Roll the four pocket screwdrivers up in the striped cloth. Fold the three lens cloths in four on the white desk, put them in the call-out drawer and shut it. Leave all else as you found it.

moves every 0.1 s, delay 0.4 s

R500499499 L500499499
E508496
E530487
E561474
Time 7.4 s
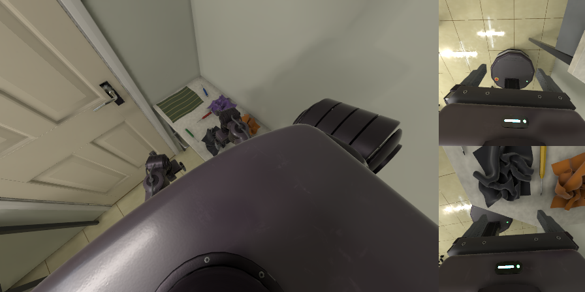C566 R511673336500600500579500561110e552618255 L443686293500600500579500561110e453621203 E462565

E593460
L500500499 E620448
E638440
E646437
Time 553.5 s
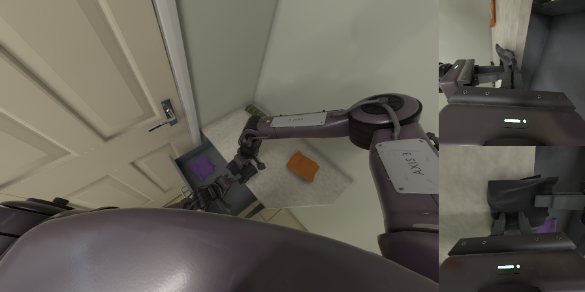C558 R531669330500600500419500441028e581554299 L525669316576533556473594481003e410614248 E509557

R521484514500515500512
R520484514500515500500
R519486513500515500500 L499502498
R517491510500516500500 L499501498499500502500
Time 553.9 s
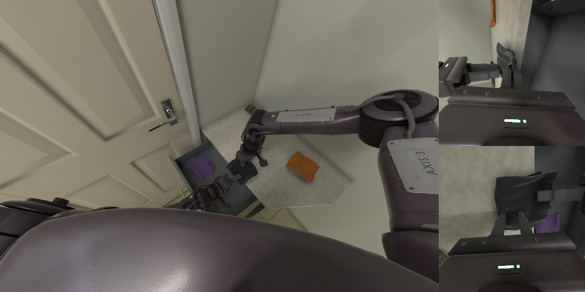C558 R534663332500600500414500449028e585551298 L525669316576533556473594481003e410614248 E509557

R514496507500517500504 L500499499
R513499506500518500500 L500497499
R513499506500518500500 L499497499499500501500
R512499506500517500500 L500496499499500501500
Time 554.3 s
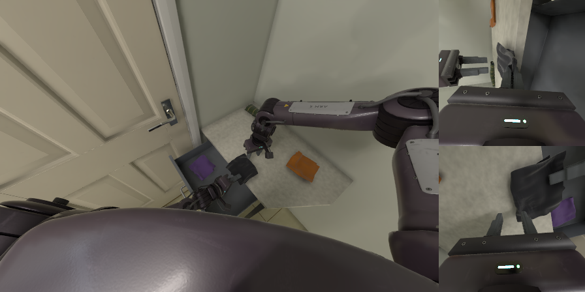C558 R543657339500600500404500471040e590548296 L525669316576533556473594481003e410614248 E509557

R512499506500517500504 L501495499499500501500
R513499506500517499500 L500495500
R513499506500518499500 L500495500500500501500
R512498506500518500500 L501495499500500501500
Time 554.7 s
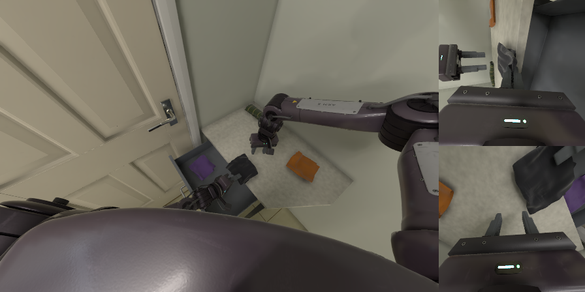C558 R549656342499600500400499498044e593550294 L525668316576535555472594479003e409614248 E509557

R513498506501517500504 L501495499499500501500
R512499505501517500500 L500495499
R513499505500518500500e500501500 L500495500500500501500
R513499506500517500500 L500495500
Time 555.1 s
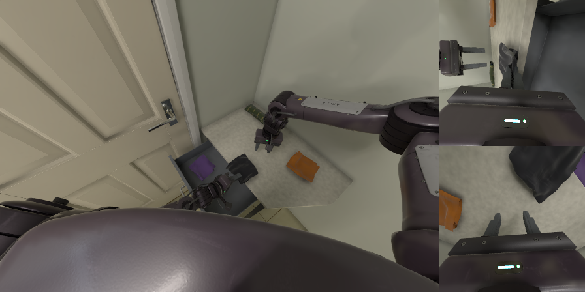C558 R555656345500600500403500524048e594551293 L525666316575537555470593478003e408613248 E509557

R512498507500517500503 L500495500499500501500
R512499505500517500500 L500495500
R512499506500517500500 L500495499
R512499506500518500500 L500495499500500501500
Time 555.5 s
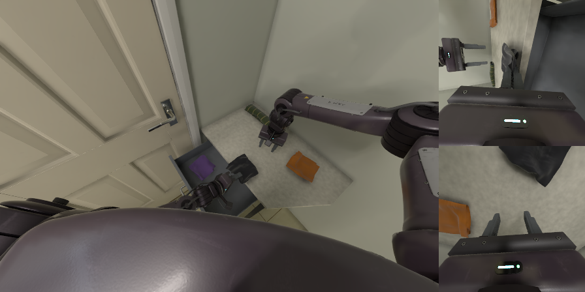C558 R560656348500600500413500550052e596552292 L525665316575538554469592478003e408613249 E509557

R511499505500516500500 L500495500
R507499503500510500500 L502494501499500502500
R502499500500503500503 L505492502498500503500
L506491504497500503500
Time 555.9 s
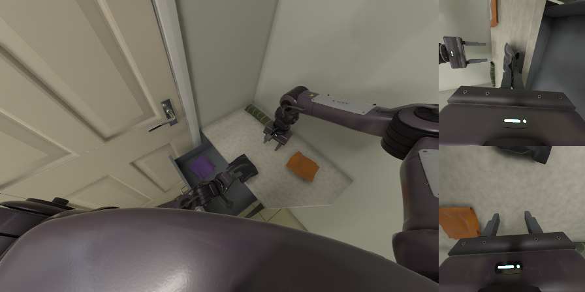C558 R566655351500600500429500571055e597554291 L526663316574540554468592477003e407613249 E509557

L505491504497500503500
L506491503497500503500
L506491503498500503500
L505491503498500503500
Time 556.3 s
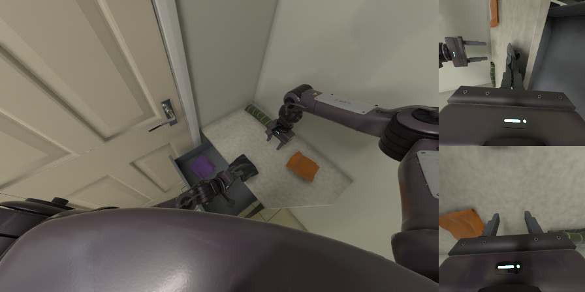C558 R569655353499600500442500581055e597555291 L527660317573543553465590475003e408613250 E509557

L505492503498500504500
L505492503497500504500
L505491503497500503500
L505491503498501503500
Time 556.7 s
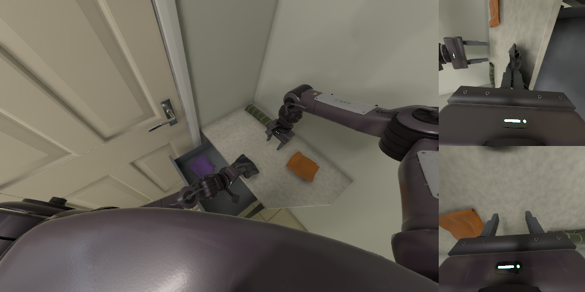C558 R569655353500600500441500581058e597555291 L530656319571549551461587471003e410614252 E509557

L505492503498500503500
L503495501
hold
L499499499
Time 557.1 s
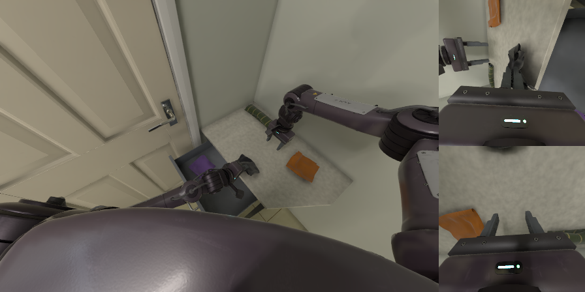C558 R569655353500600500441500581058e597555291 L532653320568554549456584468003e412615255 E509557

hold
hold
hold
hold
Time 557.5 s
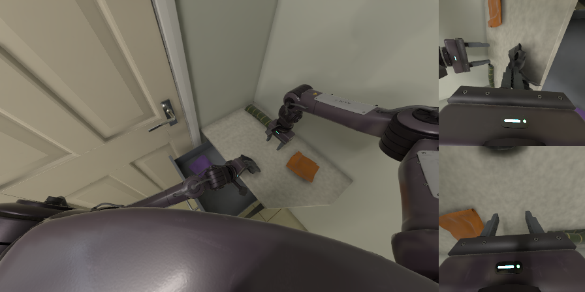C558 R569655353500600500441500581058e597555291 L533651321566557548454582466003e414616257 E509557

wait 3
L497503497501500499500
L495507495503500497500
L493509494503500496500
L493509494503500496500
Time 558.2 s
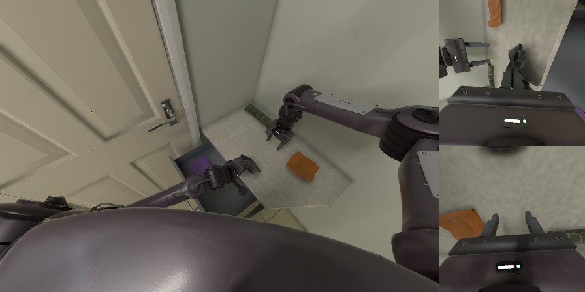C558 R569655353500600500441500581058e597555291 L533651321566557548454582466003e414616257 E509557

L493509495503500496500
R500499499 L493509495503500496500
L493509495503500496500
L493509494503500496500
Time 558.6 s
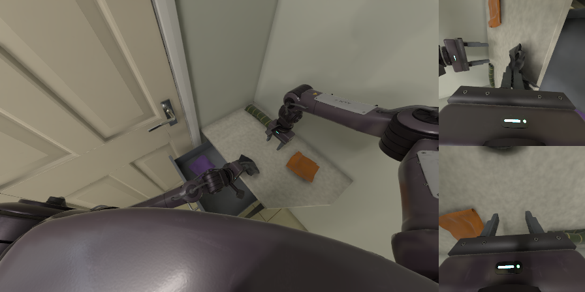C558 R569655353500600500441500581058e597555291 L531654320568553550457585469003e412615255 E509557

L494509494503500496500
L494509495503500496500
L495509496503500496500
L496508497503500497500
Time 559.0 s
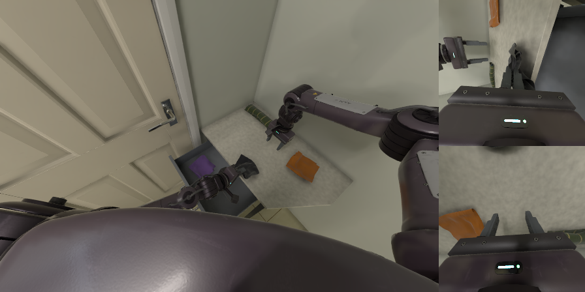C558 R569655353500600500441500581058e597555291 L529658318571547552462588473003e409614252 E509557

L497508497502500498500
L498508497502500498500
L498509497502500497500
L498508498
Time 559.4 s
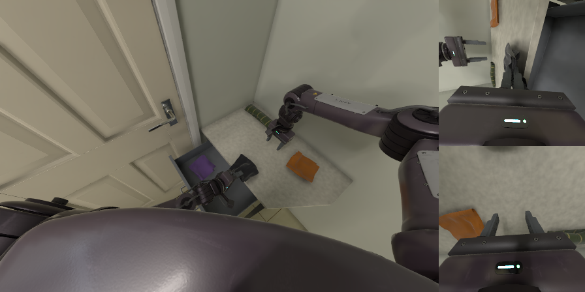C558 R569655353500600500441500581058e597555291 L526662316574540554468592477003e408613249 E509557

L498508498501500499500
L500507499501500499540
L500504499500500500540
L499501500500500500540
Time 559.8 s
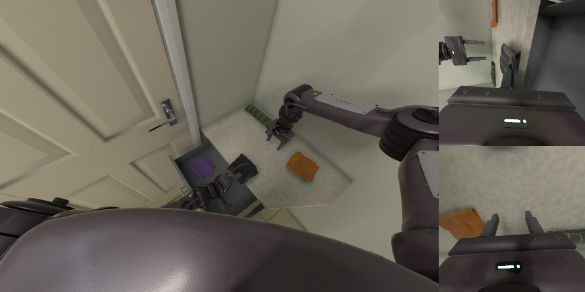C558 R569655353500600500441500581058e597555291 L525666316576535555471594480003e408613248 E509557

L499500500500500500540
L500499500500500500530
L500499499
hold
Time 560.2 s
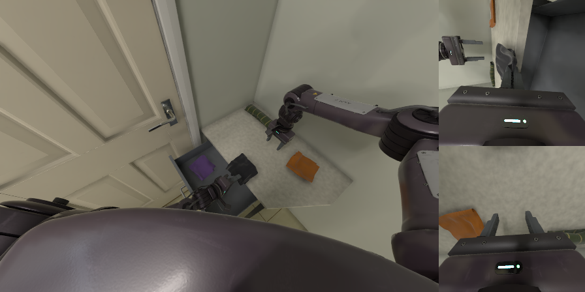C558 R569655353500600500441500581058e597555291 L525669315576534555472594480003e409614248 E509557

hold
hold
L500502499
L500504500
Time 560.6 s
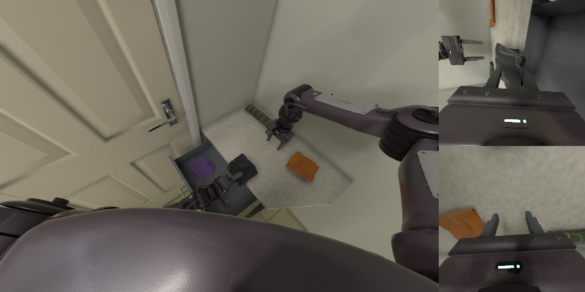C558 R569655353500600500441500581058e597555291 L525669315576534555472594480044e409614248 E509557

L500503500
hold
hold
hold
L499502498500500500506
